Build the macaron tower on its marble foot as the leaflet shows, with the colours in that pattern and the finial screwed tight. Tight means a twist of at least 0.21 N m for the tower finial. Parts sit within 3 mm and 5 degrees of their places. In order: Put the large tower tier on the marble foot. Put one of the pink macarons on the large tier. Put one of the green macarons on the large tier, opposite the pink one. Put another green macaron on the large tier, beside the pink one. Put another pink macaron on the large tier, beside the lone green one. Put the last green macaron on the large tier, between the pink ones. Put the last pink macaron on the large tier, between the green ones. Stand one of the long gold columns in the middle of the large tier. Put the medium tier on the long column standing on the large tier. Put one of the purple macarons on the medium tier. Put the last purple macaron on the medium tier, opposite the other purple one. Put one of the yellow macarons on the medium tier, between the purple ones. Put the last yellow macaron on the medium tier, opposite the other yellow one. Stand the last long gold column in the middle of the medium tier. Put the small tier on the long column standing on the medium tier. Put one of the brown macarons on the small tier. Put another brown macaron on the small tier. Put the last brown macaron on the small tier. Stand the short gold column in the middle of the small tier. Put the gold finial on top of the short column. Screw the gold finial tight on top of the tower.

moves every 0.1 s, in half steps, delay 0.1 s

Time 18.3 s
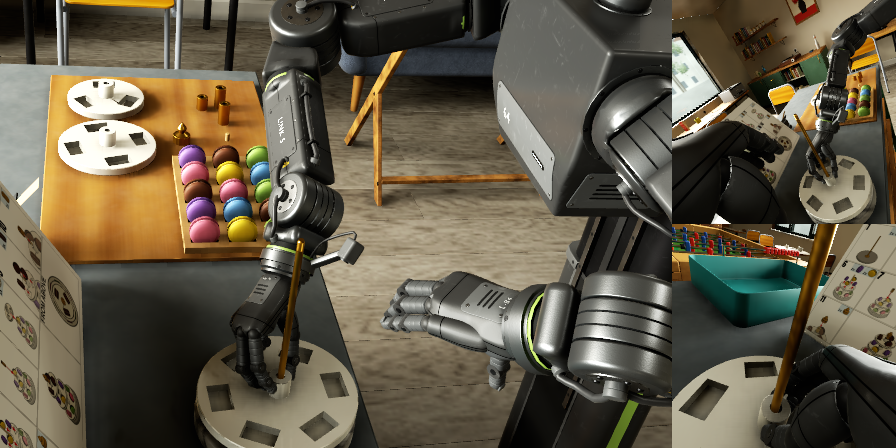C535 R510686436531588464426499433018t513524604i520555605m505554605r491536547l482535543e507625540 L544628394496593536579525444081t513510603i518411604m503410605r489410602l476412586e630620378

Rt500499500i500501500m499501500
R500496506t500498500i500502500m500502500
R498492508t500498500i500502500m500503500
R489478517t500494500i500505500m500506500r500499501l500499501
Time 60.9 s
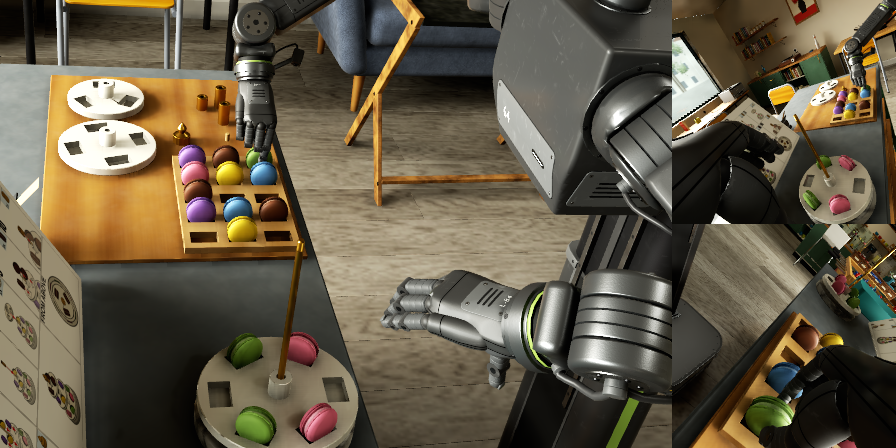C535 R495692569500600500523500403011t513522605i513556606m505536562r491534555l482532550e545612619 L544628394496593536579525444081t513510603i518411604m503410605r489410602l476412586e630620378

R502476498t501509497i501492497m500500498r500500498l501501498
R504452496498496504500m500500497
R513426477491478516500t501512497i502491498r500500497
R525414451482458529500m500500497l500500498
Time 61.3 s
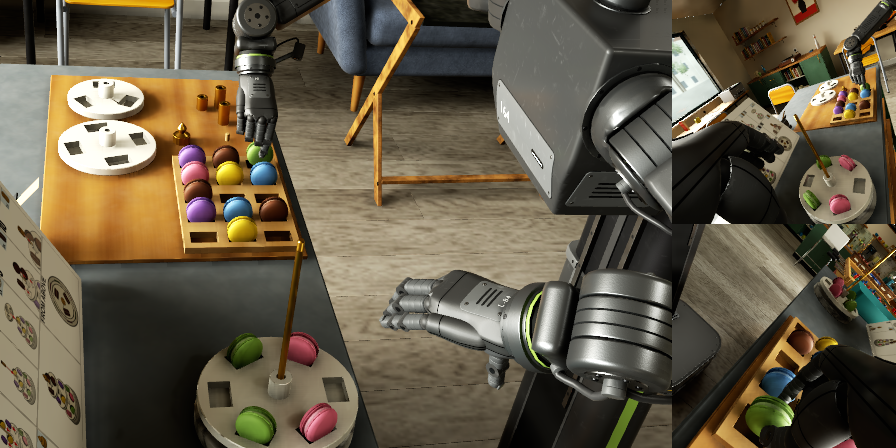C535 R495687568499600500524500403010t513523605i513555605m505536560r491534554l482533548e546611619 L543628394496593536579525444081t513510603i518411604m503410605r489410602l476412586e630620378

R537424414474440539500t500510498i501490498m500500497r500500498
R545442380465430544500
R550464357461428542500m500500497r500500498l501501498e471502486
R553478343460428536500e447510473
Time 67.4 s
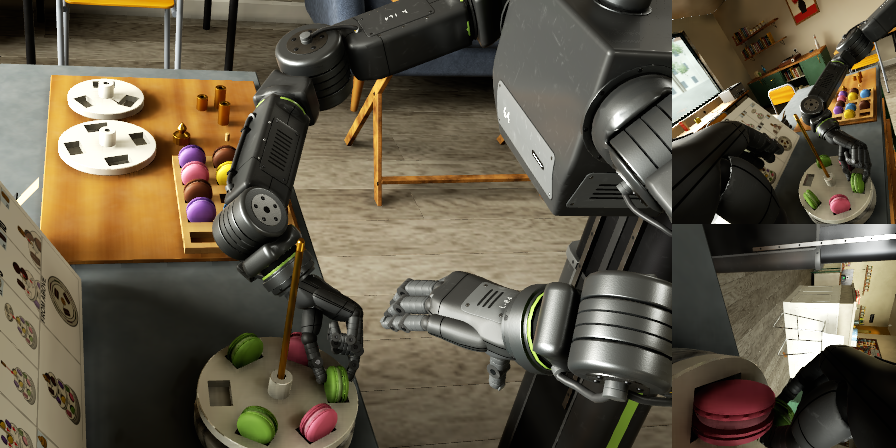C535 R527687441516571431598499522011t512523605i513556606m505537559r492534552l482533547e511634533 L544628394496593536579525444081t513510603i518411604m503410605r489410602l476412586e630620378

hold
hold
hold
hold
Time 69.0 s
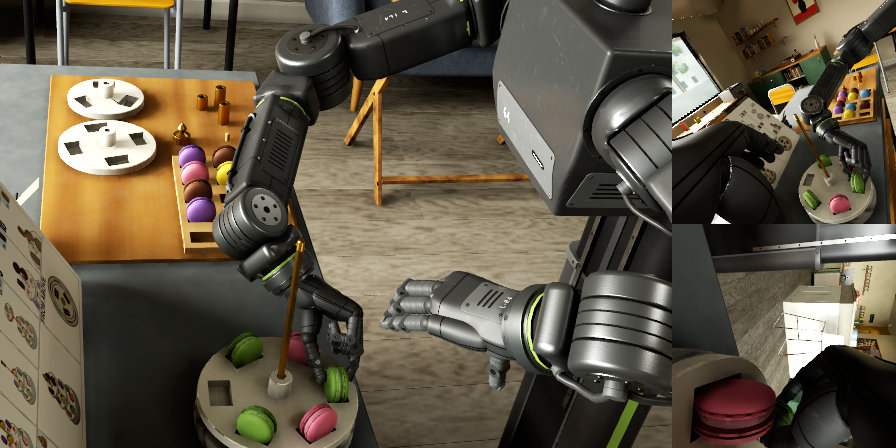C535 R527687441516571431598499522011t512523605i513556606m505537559r492534552l482533547e511634533 L544628394496593536579525444081t513510603i518411604m503410605r489410602l476412586e630620378

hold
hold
Rt501504499i500495499
Rt500502500i500498500
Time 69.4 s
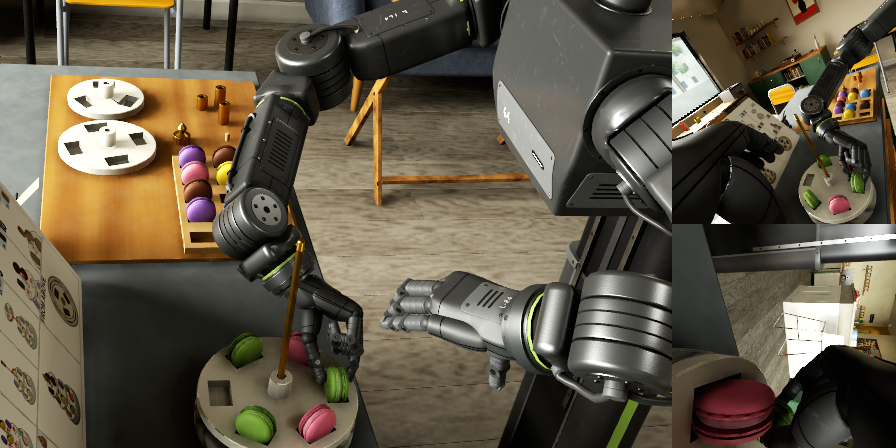C535 R527687441516571431598499522011t512523605i513556606m505537559r492534552l482533547e511634533 L544628394496593536579525444081t513510603i518411604m503410605r489410602l476412586e630620378

Rt500499500i500501500
Rt500499500i500501500
R502496502t500498500i500502500
R502488502t500497500i500502500
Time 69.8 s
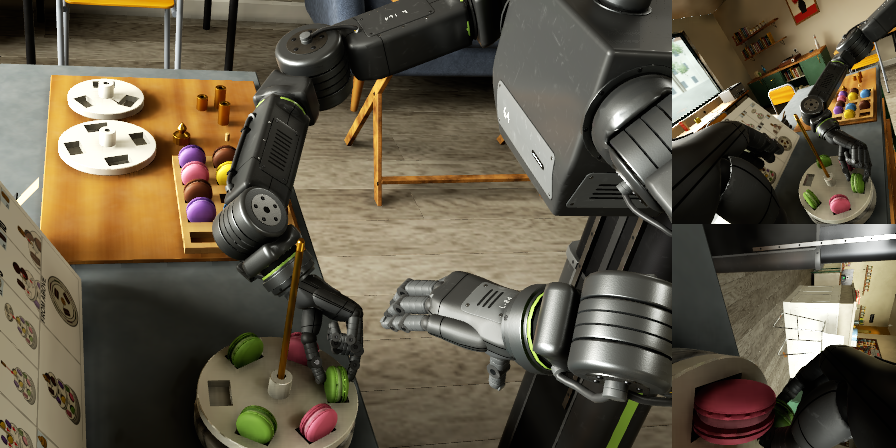C535 R527687441516571431598499522013t512521605i512557606m505537559r492534552l482533547e511634533 L544628394496593536579525444081t513510603i518411604m503410605r489410602l476412586e630620378

R500470506502506500500t500495500i500505500
R493452518504514500500t500491499i500509499m500500502r500500502l500500501
R477448553508530496500t500491499i500509499e474462575
R459454592510544495500l500500501e473458621
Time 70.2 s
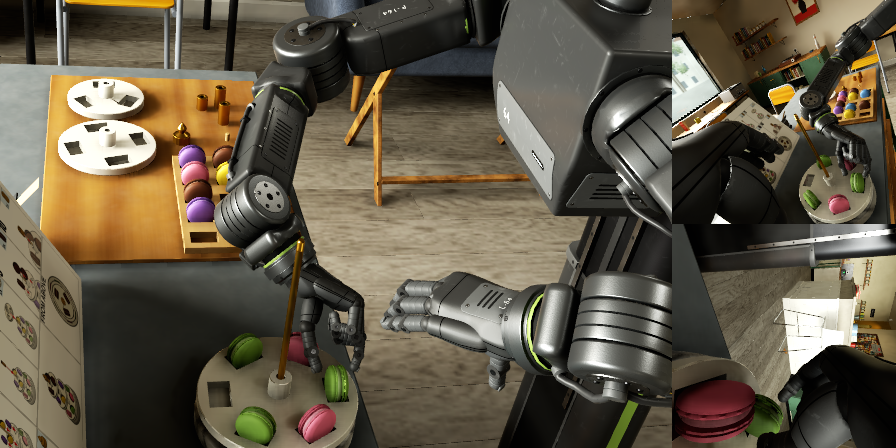C535 R526682442513572432598499517023t512515605i512564606m505537560r492534553l482533547e510632535 L544628394496593536579525444081t513510603i518411604m503410605r489410602l476412586e630620378

R442468627510552493500t501497500m500500502r500500502l500500501e481458653
R433478646511554491500l500500501e496464664
R429488654511554491500l500500501e512468663
R427494656513552491500l500500501e527470656
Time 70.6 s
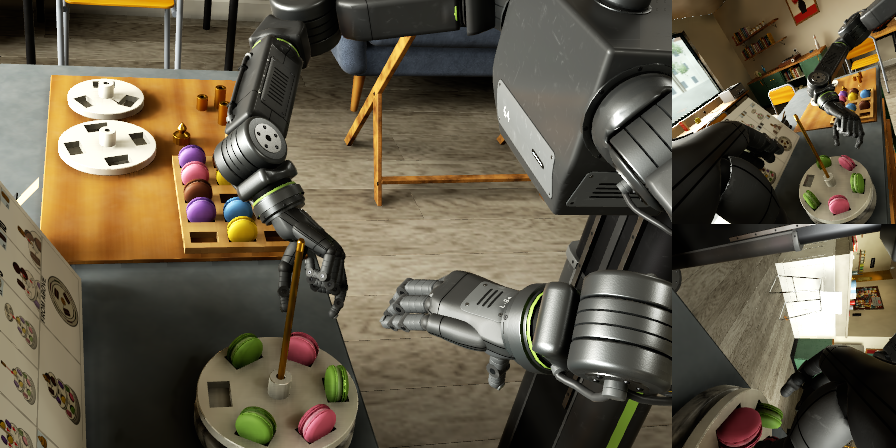C535 R516677461496576435599495489029t513510604i512568605m505537562r492534555l482533549e506625557 L544628394496593536579525444081t513510603i518411604m503410605r489410602l476412586e630620378

R425498656515552489500l500500501e537470646
R425498658515552489500e546468635
R425500658517552487500e553470623
R425500660517552487500e558468612
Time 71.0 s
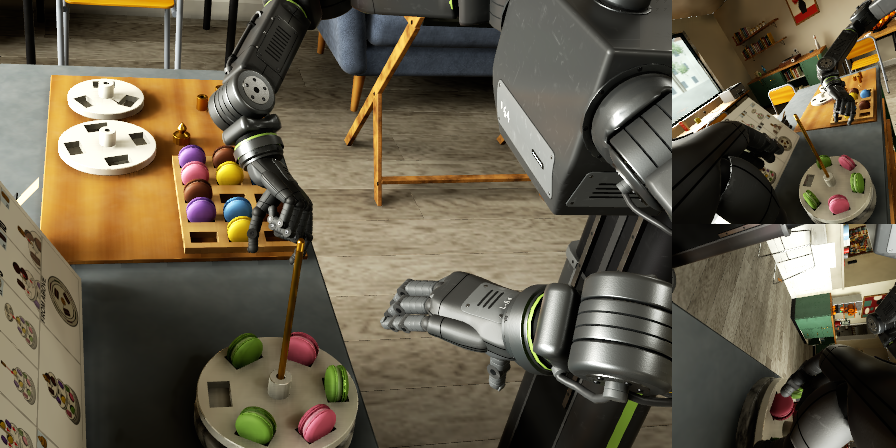C535 R503677486483581444591492460029t513510605i512568605m505537562r492534556l482533550e511620582 L544628394496593536579525444081t513510603i518411604m503410605r489410602l476412586e630620378

R425500658519554485500
R425500658521554483500
R425500658521556479500
R423500658523556477500e547470557
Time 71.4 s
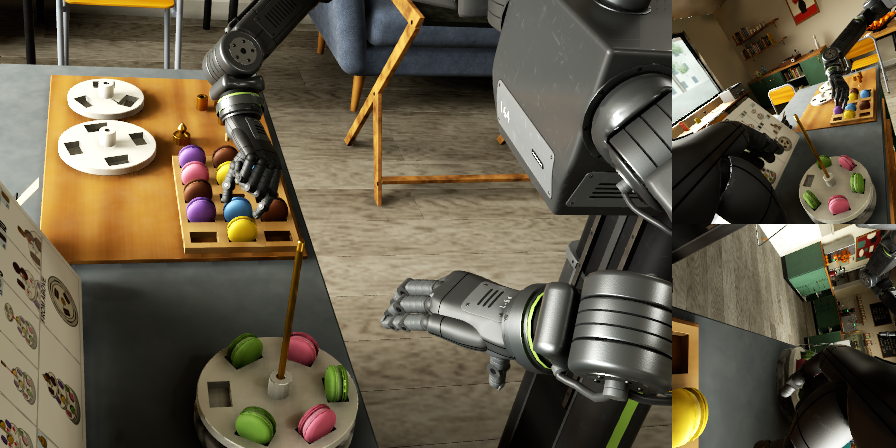C535 R491677512475588458575490435029t513510605i512568605m505537562r492534556l482533550e521616599 L544628394496593536579525444081t513510603i518411604m503410605r489410602l476412586e630620378

R423502658524558473500
R423506654524560471500
R432514640522558469500
R441524621520554469500
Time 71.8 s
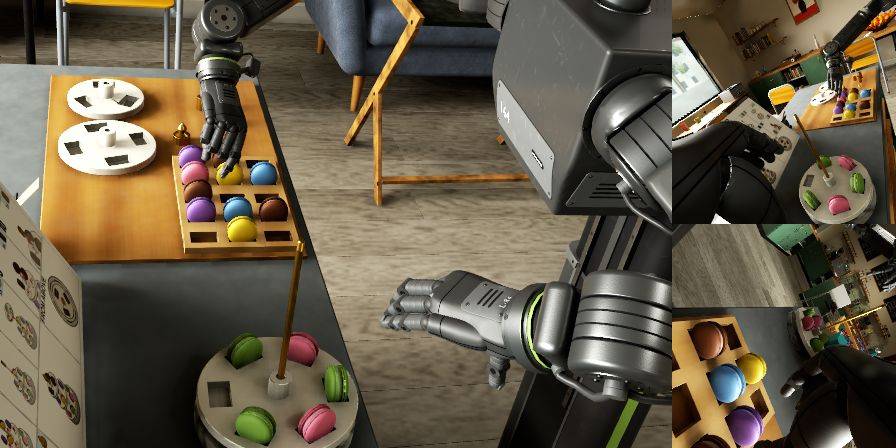C535 R478678537479595477549490413029t513510605i512568605m505537562r492534556l482533550e528612607 L544628394496593536579525444081t513510603i518411604m503410605r489410602l476412586e630620378

R459534588515544475500
R473538554511532483500
R488530527507518490500
hold
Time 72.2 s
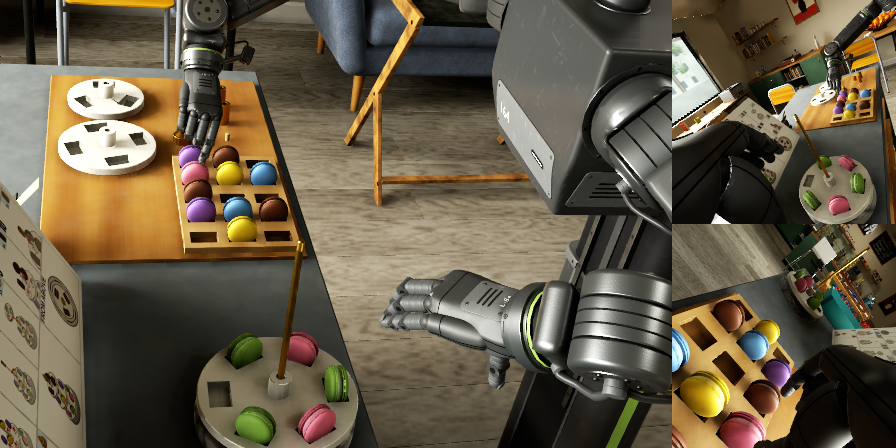C535 R472683551488599489526492404029t513510605i512568605m505537562r492534556l482533550e529612608 L544628394496593536579525444081t513510603i518411604m503410605r489410602l476412586e630620378

R500506504
hold
hold
hold
R502520498500502502500t500505500i500495500e492502494
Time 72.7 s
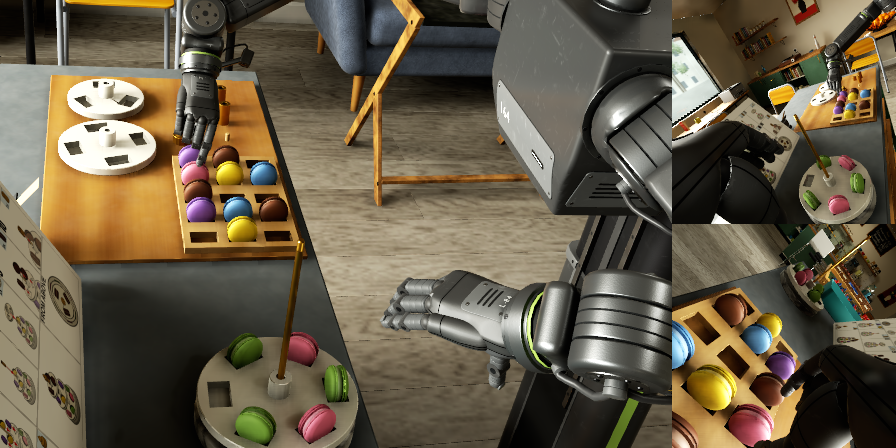C535 R471684552489599490524493403029t513510605i512568605m505537562r492534556l482533550e529613608 L544628394496593536579525444081t513510603i518411604m503410605r489410602l476412586e630620378

R504538498
R504544496t500505500i500495500
R504538498t500504500i500495500
R502522498t500504500i500495500
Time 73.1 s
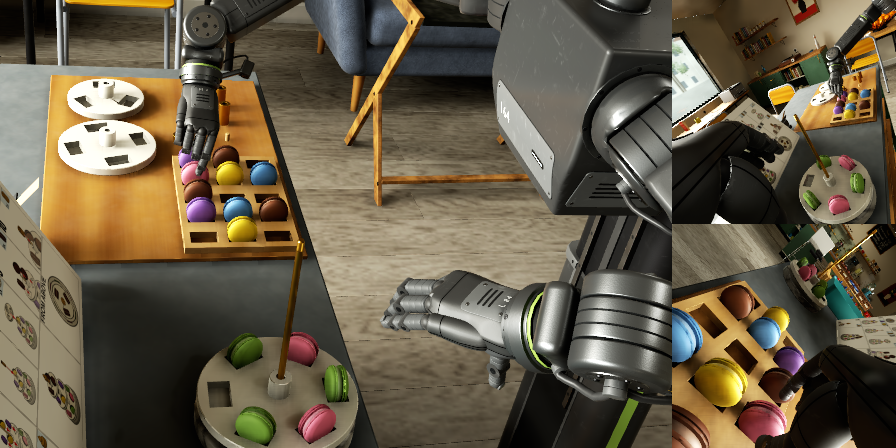C535 R472690551488599490523493403022t513515605i512563605m505537562r492534556l482533550e528614607 L544628394496593536579525444081t513510603i518411604m503410605r489410602l476412586e630620378

R502510498t500504500i500495500
Rt500504500i500495500
Rt500504500i500495500
Rt499504500i500495500
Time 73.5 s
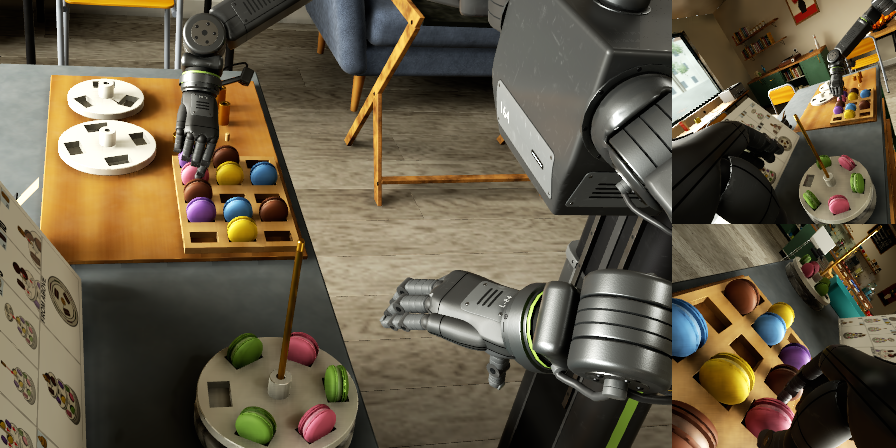C535 R472692551488599490523493403015t513519605i513557605m506537562r492534556l482533550e527616606 L544628394496593536579525444081t513510603i518411604m503410605r489410602l476412586e630620378

R502496500t499505500i500495500
R502478500t500502499i500498499
R502458498500504498500t501506498i501494498m500500499r500500499l500500499
R507432478505524490500t501508498i501492498m500500497r500500497l501500498
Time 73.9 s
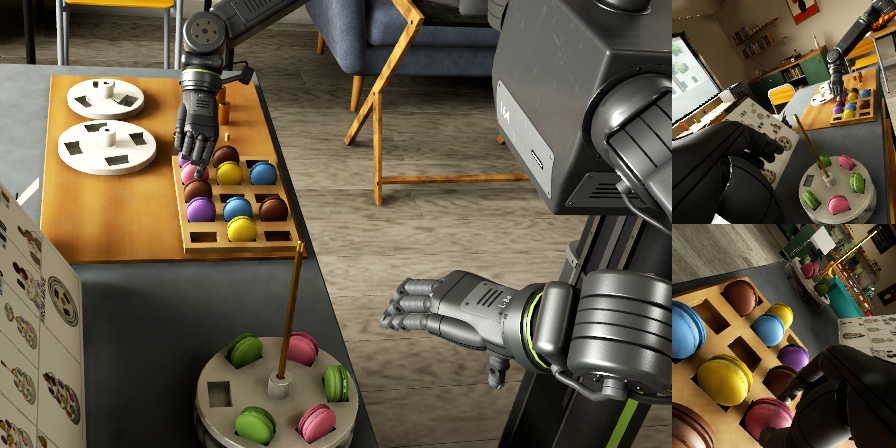C535 R472690551488599490523493403012t512521605i512555605m506537562r492534556l482533550e528615606 L544628394496593536579525444081t513510603i518411604m503410605r489410602l476412586e630620378

R515416453507546482500
R527418413509562477500m500500497l501500498e494440502
R535432380510568475500i501493498m500500497r500500498l500500498e477440485
R538450356508566474500r500500498e455436455
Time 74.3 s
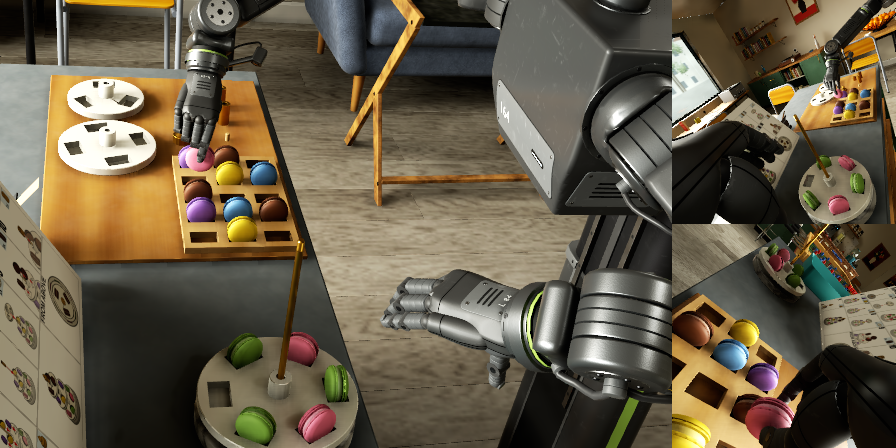C535 R474679542495600497499497400011t513522604i513554606m506537559r492534553l483533547e529609608 L544628394496593536579525444081t513510603i518411604m503410605r489410602l476412586e630620378

R539464344504564474500e440440434
R539472340500560474500m500500497r500500498l500500498e433446418
R539478340495556476500e433460408
R537482340491554475500e434472396
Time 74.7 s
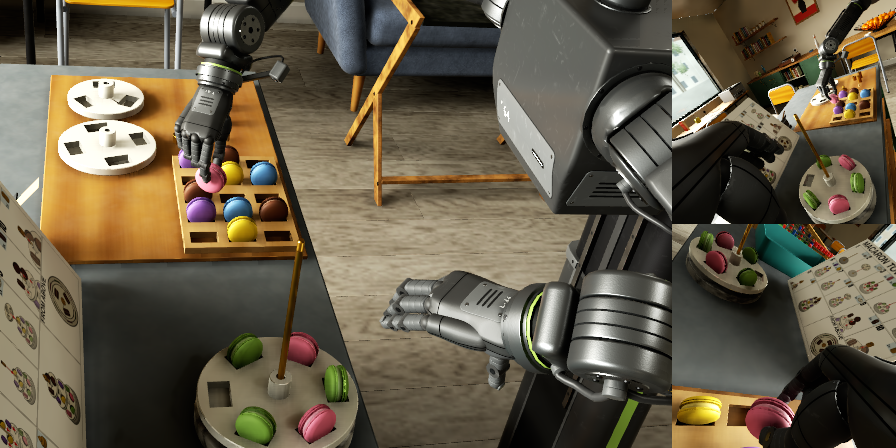C535 R480673518509600499465503407011t513522604i513554605m506537556r492534551l482533545e521599599 L544628394496593536579525444081t513510603i518411604m503410605r489410602l476412586e630620378

R535486340489554477500m500500499r500501498l500501499
R531486340485554479500
R529490339481554481500
R527492339477554483500
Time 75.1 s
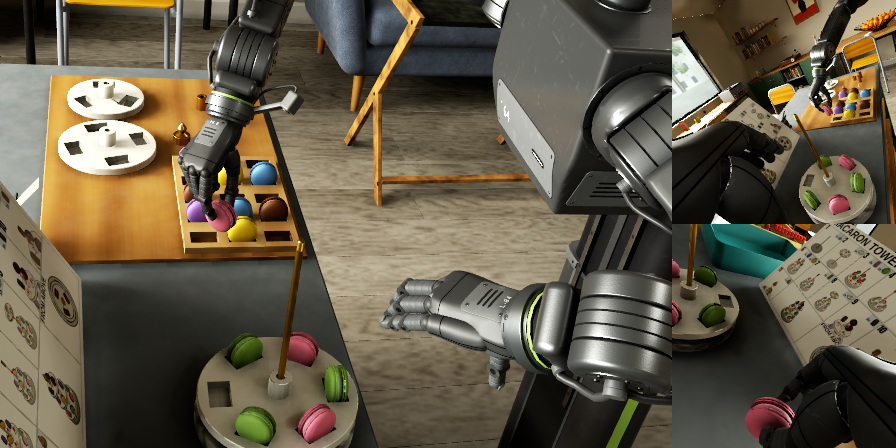C535 R486671492520598491440504420011t513522604i513554605m506537555r492535549l482534544e511595583 L544628394496593536579525444081t513510603i518411604m503410605r489410602l476412586e630620378

R525494339473556482500
R523496339471558484500e474580394 Le500498500
R521498341467560488500e484594391
R519506343464562492500e495602380
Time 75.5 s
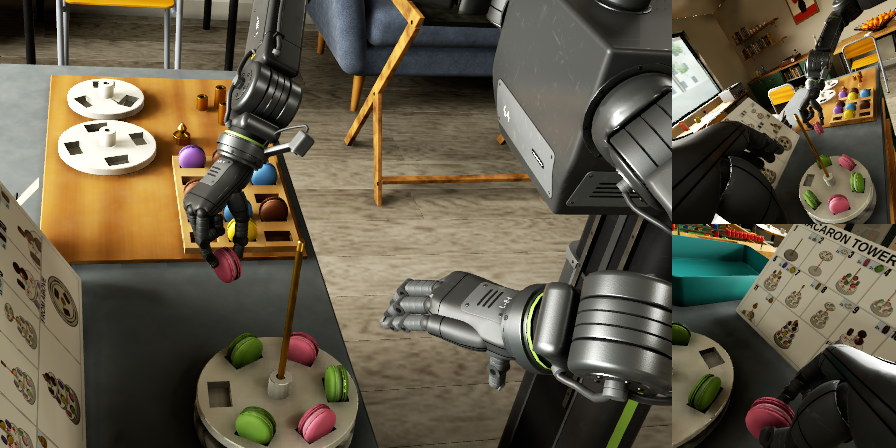C535 R490670465523593472419502441011t513522604i513554605m506537554r492535548l482534544e505603566 L544628394496593536579525444081t513510603i518411604m503410605r489410602l476412586e630620378

R517516347460564494500e509614376
R514532367462560496500
R512546395466554498500
R508552434476540501500
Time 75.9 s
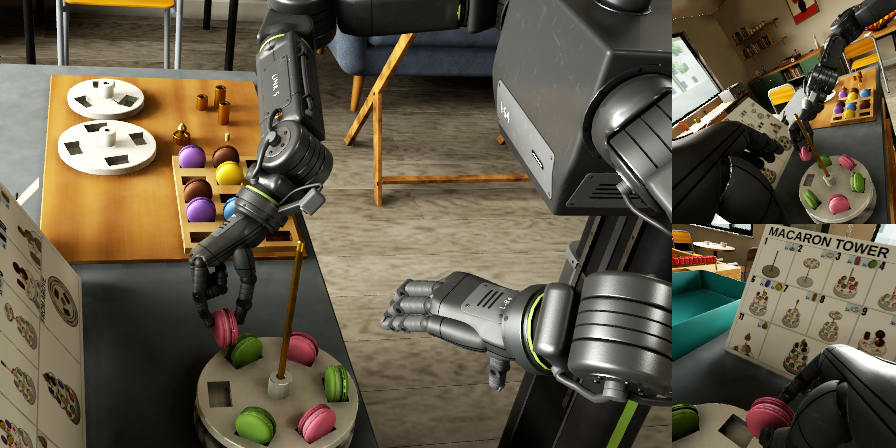C535 R492673441514585449405497470011t513522604i513554605m506537554r492535548l482534544e505619547 L544628394496593536579525444081t513510603i518411604m503410605r489410602l476412586e630620378

R504552466484526501500
R503538488
hold
hold
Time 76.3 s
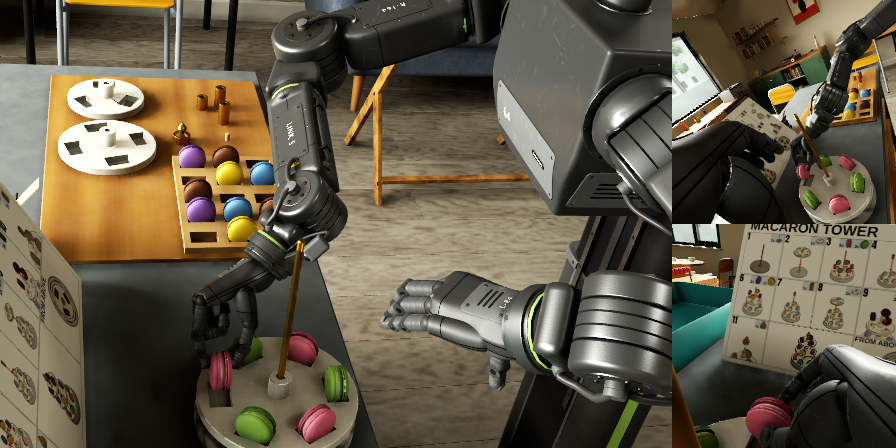C535 R493680434506580440402495483011t513522604i513554605m506537554r492535548l482534544e509631539 L544628394496593536579525444081t513510603i518411604m503410605r489410602l476412586e630620378

hold
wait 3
R500498504
R500498506
hold
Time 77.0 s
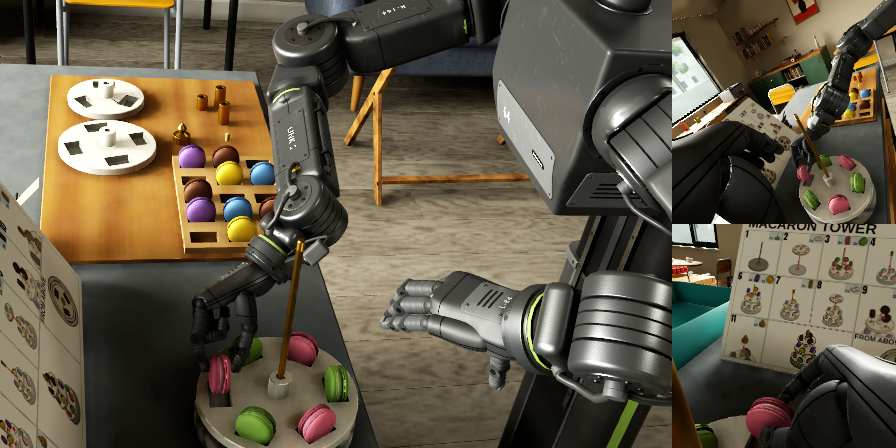C535 R493681434506580440401495484011t513522604i513554605m506537554r492535548l482534544e510633538 L544628394496593536579525444081t513510603i518411604m503410605r489410602l476412586e630620378

hold
hold
hold
R504510500t502506499i501494499r499501500
R504520500500502500500t502505499i501495499
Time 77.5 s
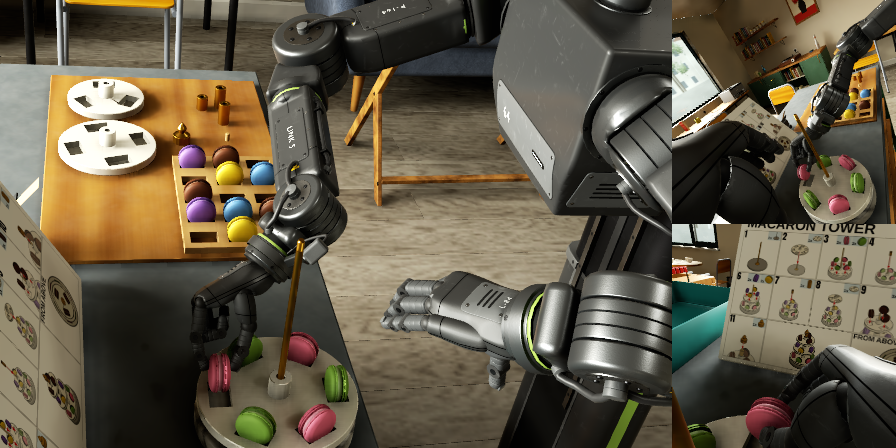C535 R492681434506580440401495484011t513522604i513554605m506537554r492535548l482534544e510633539 L544628394496593536579525444081t513510603i518411604m503410605r489410602l476412586e630620378

R504526500i500496499m500500501r500500501l500500501e507512490
R502524502t500504499m500500502e506510492
R502520502i500496499r500499502l500500502e504506494
R502514502m500500502
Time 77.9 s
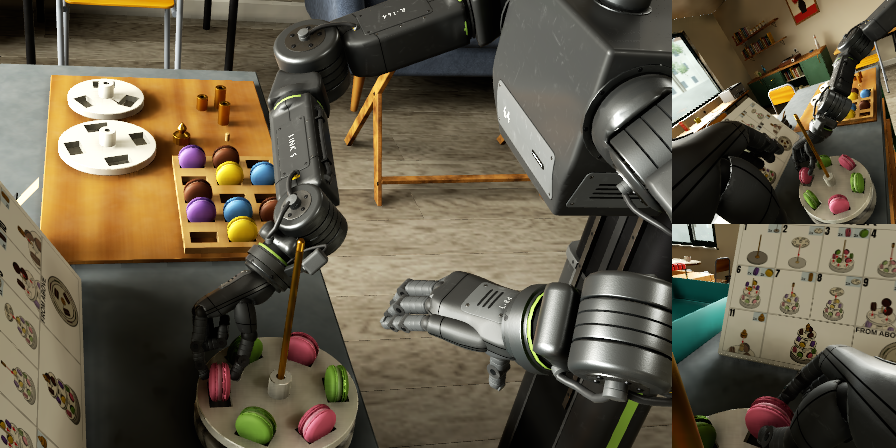C535 R493684434505580440401495485012t514521605i513555605m506537555r492535549l482534545e511634538 L544628394496593536579525444081t513510603i518411604m503410605r489410602l476412586e630620378

Rt500503499i501497499r500500502
Rm500500502
Rl501499501
hold
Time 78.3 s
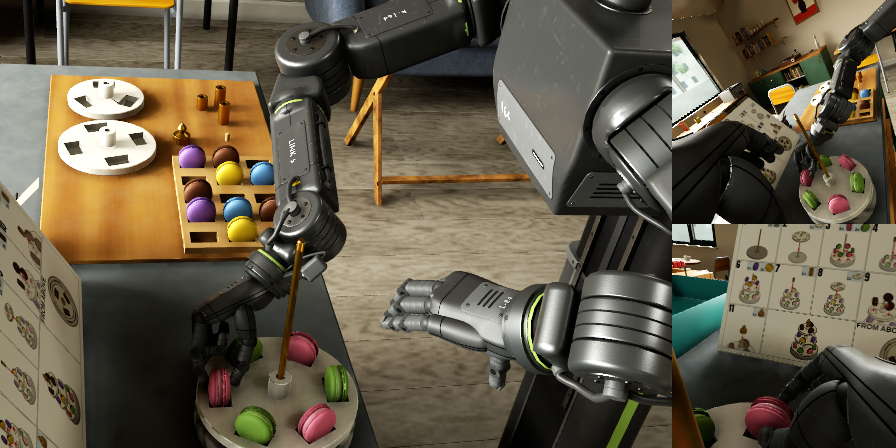C535 R493686434505580440401495485012t514521604i513554605m506537557r492535551l482534546e511635537 L544628394496593536579525444081t513510603i518411604m503410605r489410602l476412586e630620378

hold
Rt500502500i500499500
Rt500500501i499500500l500501499
Rt500499500i500501500
Rt500498500i500502500
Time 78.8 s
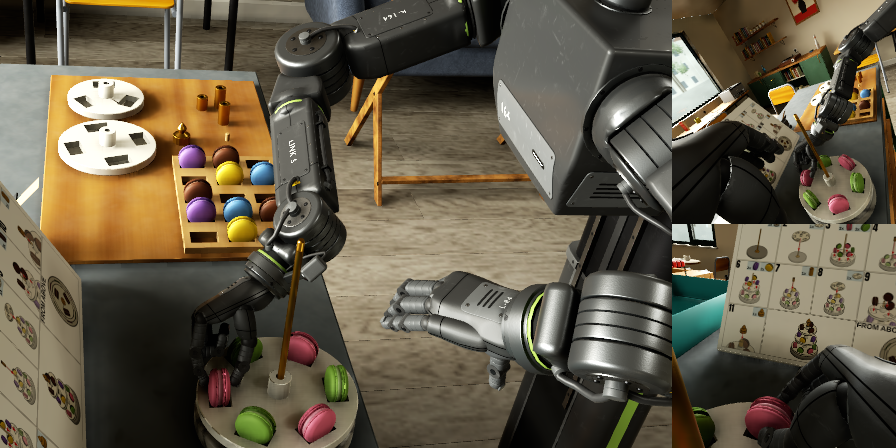C535 R493686434505580440401495485013t514520605i513555605m506537558r492535552l482533547e511635537 L544628394496593536579525444081t513510603i518411604m503410605r489410602l476412586e630620378

R502496502t500498499i500503500
R502488502t500497500i500503500
R500460506500498500500i500504500m500500501r500500501l500500501
R493434516502494496500t500499500i500504500m500500502r500500502
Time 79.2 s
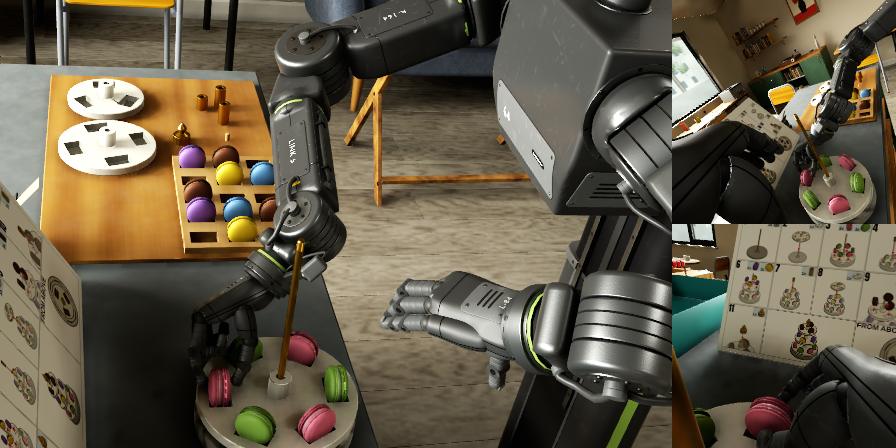C535 R493686434505580440401495485017t513518604i513558605m506537558r492535552l482534546e511635537 L544628394496593536579525444081t513510603i518411604m503410605r489410602l476412586e630620378

R477418549505486486500m500500503r500499503e467428556
R461420588507478476500t499500500l500500501e463406590
R448438627508472468500m499500502l500500501e469398622
R443458651508470464500r500500501l500500501e482404631
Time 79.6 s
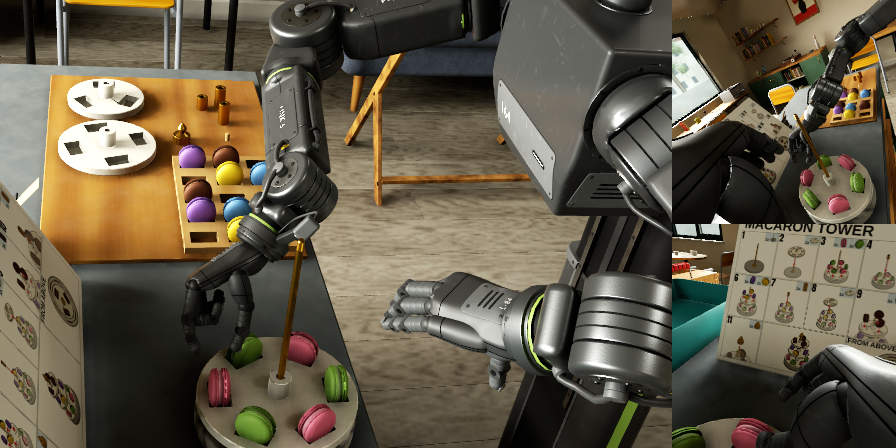C535 R490675439513581443402501479020t513517604i513561605m506537561r492534554l482534547e507626545 L544628394496593536579525444081t513510603i518411604m503410605r489410602l476412586e630620378

R444478667506472466500l500499503e498416634
R446490671506474470500l500500501e512436629
R450500675506478474500l500500501
R454506676505478478500l500499501
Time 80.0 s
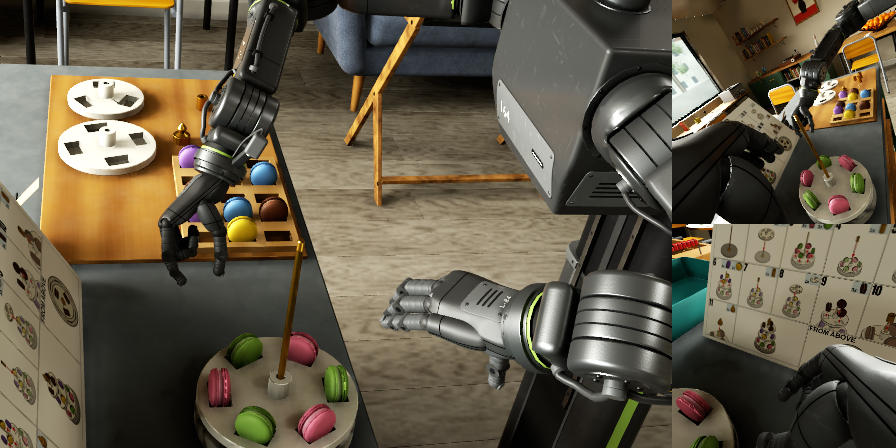C535 R482671464536579450408519465020t513517604i513562605m505537562r492534555l482533549e505613566 L544628394496593536579525444081t513510603i518411604m503410605r489410602l476412586e630620378

R458510678507480482500
R464512678507482484500
R467512680507484488500e549516591
R473514681504484492500e549512583
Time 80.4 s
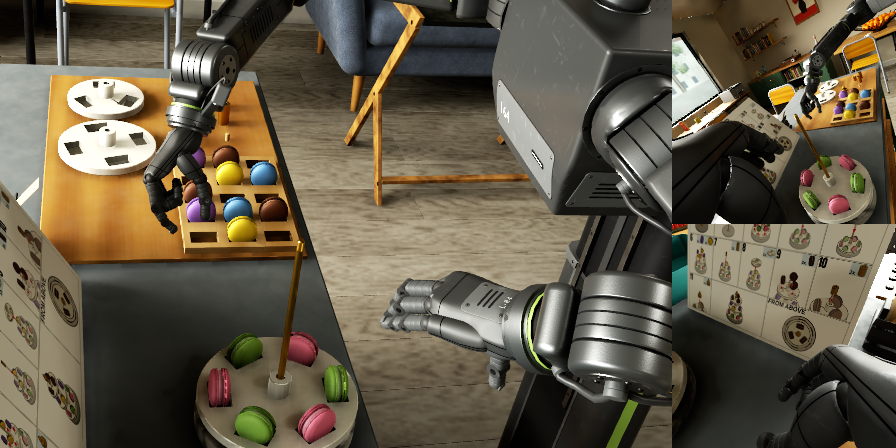C535 R475672492549576457415530457020t513517604i513562605m505537562r492534555l482533550e511612584 L544628394496593536579525444081t513510603i518411604m503410605r489410602l476412586e630620378

R477514681504486496500e553508579
R479516681504488498500e550506569
R481514683504490502500
R485514683504490504500
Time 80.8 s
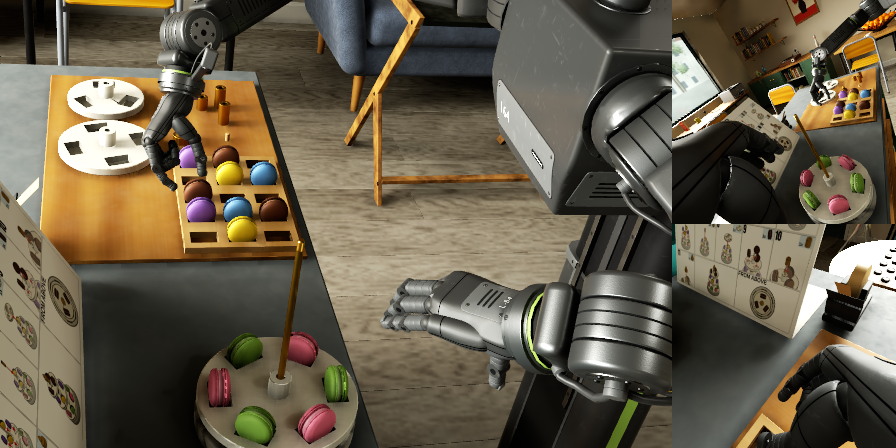C535 R471674520554576463419534452020t513517604i513562605m505537562r492534555l482533550e519614597 L544628394496593536579525444081t513510603i518411604m503410605r489410602l476412586e630620378

R489512684504492508500
R491512682503492510500
R495512682503494514500
R499512682501494516500e546496539
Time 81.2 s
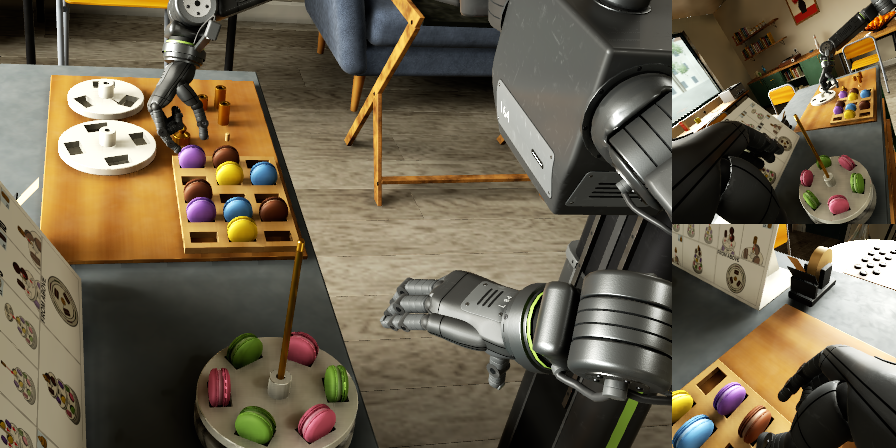C535 R468677549553578467420531448020t513517604i513562605m505537562r492534555l482533550e528615607 L544628394496593536579525444081t513510603i518411604m503410605r489410602l476412586e630620378

R503512683499496520500
R507510683499496524500
R513512681496498528500
R520514677496498532500
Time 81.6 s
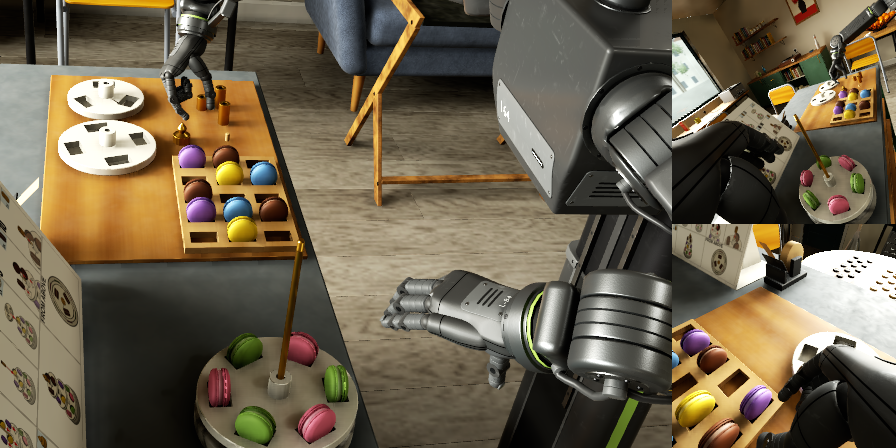C535 R467679578545583467419523446020t513517604i513562605m505537562r492534555l482533550e536615613 L544628394496593536579525444081t513510603i518411604m503410605r489410602l476412586e630620378

R527520660494498532500
R532528632494496532500
R533532588495496524500
R529534546497496518500
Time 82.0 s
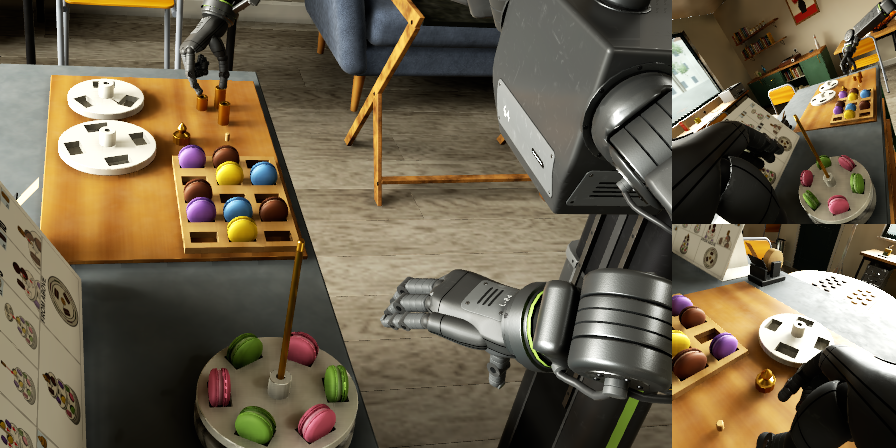C535 R470682604531588465417507445020t513517604i513562605m505537562r492534555l482533550e541617616 L544628395496593536579525444081t513510603i518411604m503410605r489410602l476412586e630620378

R521526515
hold
hold
hold
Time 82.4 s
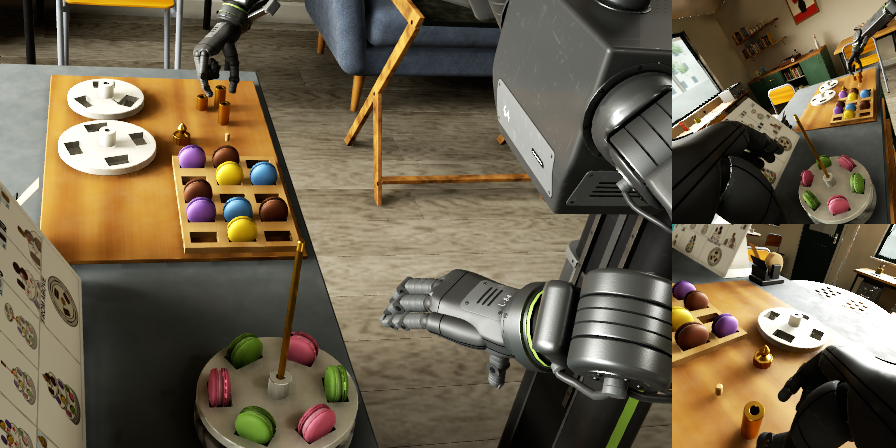C535 R474687610525590464418500443020t513517604i513562605m505537562r492534555l482533550e543619617 L544628394496593536579525444081t513510603i518411604m503410605r489410602l476412586e630620378

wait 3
R502498498
R502498496
hold
hold
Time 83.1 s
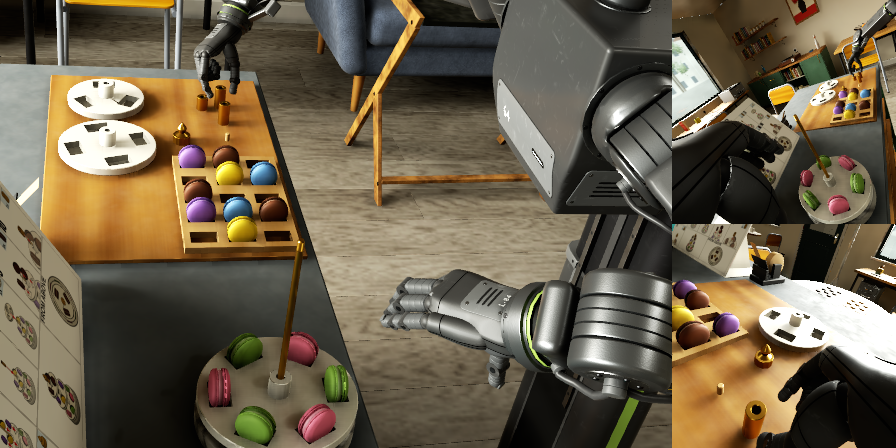C535 R474687610525590464418500443020t513517604i513562605m505537562r492534555l482533550e544619617 L544628394496593536579525444081t513510603i518411604m503410605r489410602l476412586e630620378

hold
hold
R507512490
R509524481
R513530477
